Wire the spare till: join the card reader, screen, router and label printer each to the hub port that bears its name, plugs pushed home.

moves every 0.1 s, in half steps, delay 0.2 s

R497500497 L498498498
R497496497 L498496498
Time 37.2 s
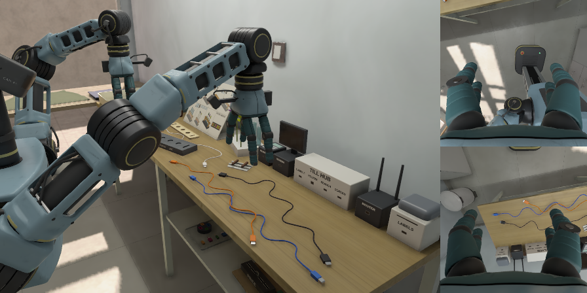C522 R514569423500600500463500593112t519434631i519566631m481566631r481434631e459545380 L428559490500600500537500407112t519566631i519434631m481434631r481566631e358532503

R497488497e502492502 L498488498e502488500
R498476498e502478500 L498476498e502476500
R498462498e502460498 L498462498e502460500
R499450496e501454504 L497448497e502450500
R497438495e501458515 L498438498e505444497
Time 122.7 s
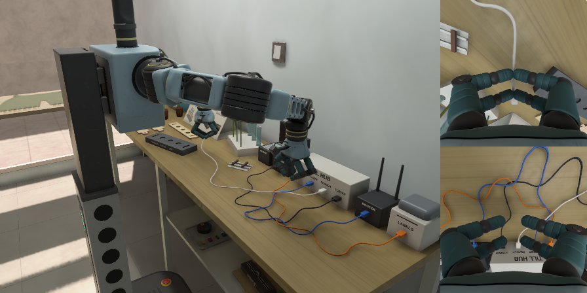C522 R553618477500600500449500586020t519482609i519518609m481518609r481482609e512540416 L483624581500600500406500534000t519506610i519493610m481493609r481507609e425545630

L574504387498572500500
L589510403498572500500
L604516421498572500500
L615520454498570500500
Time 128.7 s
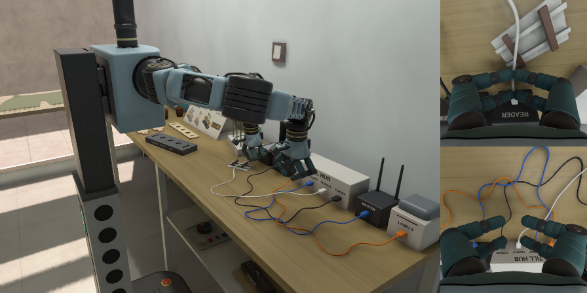C522 R553618477500600500449500586020t519482609i519518609m481518609r481482609e512540416 L532645570509600504457500590000t519506609i519493610m481493609r481506609e461559594

L498498502t500507500i500494499m500494500r500506500
Lt500511500i500490500m500489500r500511500
Lt500511500i500489500m500489500r500511500
Li500493500m500493500r500508500
L496496499t500502500
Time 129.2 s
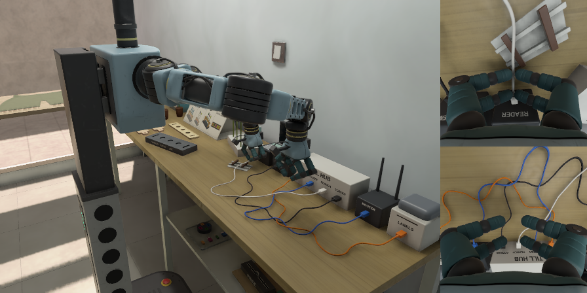C522 R553618477500600500449500586020t519482609i519518609m481518609r481482609e512540416 L532645570509600504457500590014t519516609i519485609m481485609r481515609e461559594

L492484498r500501500
L487468495500498502500
L476444488496492507500
L465428482493486513500
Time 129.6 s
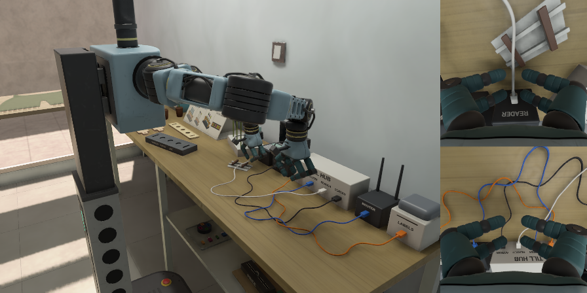C522 R553618477500600500449500586020t519482609i519518609m481518609r481482609e512540416 L531642570509600504457500590019t519518609i519482609m481482609r481518609e461558596

L466430480493486515500
L469448483493488513500
L478472487
L489488495
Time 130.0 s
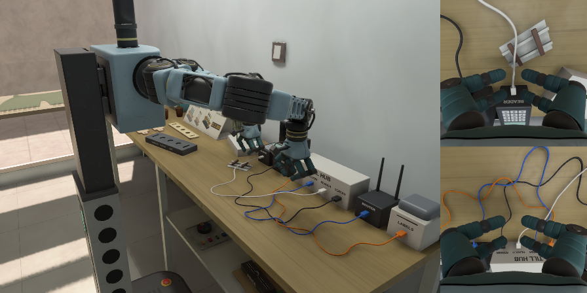C522 R553618477500600500449500586020t519482609i519518609m481518609r481482609e512540416 L526631567502600501450500587019t519518609i519482609m481482609r481518609e460553600

L494496499
hold
hold
R494496499t500494500i500506500m500506500r500494500 L490494498t500506500i500494500m500494500r500506500
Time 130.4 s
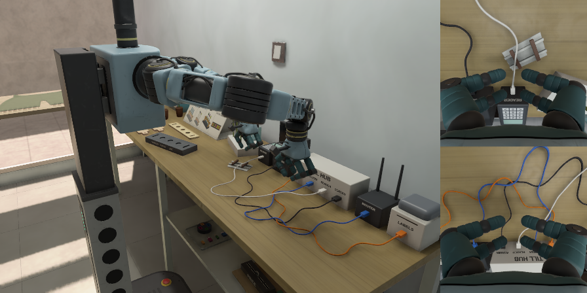C522 R553618477500600500449500586020t519482609i519518609m481518609r481482609e512540416 L525630566500600500449500586019t519518609i519482609m481482609r481518609e460552600

R492494498t500484509i500518509m500518509r500482509 L481488494t500516508i500483509m500483509r500517509e496488509
R489490495t500480515i500521515m500521515r500479515 L466476488t500520514i500481514m500481514r500519514e491478521
R487486495i500517514r500483514 L451466483t500515513i500485513m500485513r500515513
R483484494t500491508i500510509m500510509r500490509 L441458481t500510508i500489509m500489509r500511509
